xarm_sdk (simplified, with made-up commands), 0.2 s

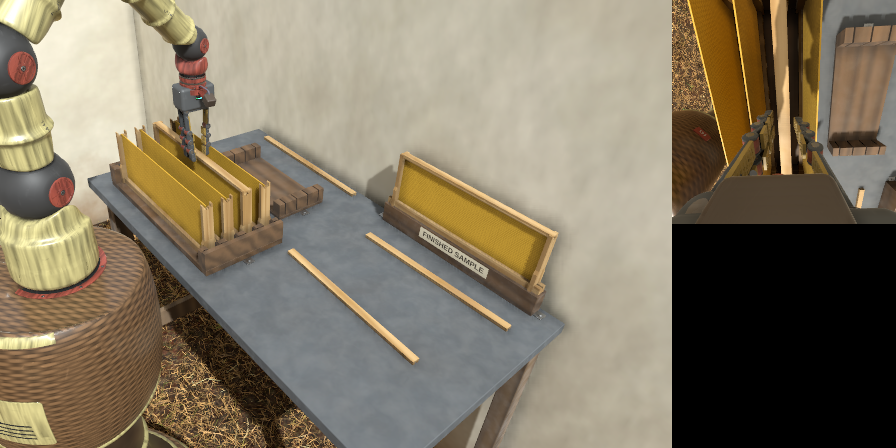R 517 -93 189, 0 0 -100, 80 -60 0, 32. Base. Camera -699 -638 895, 81 11 -58, 19 -98 8
arm.set_servo_cartesian([517.2, -92.6, 188.8, -179.9, 0.2, 53.0])
arm.set_gripper_position(207)
base.move(0.0, 0.0, 0.0)

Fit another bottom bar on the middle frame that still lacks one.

arm.set_servo_cartesian([517.6, -94.4, 209.0, -179.8, 0.3, 52.5])
base.move(0.1, 0.1, 0.0)
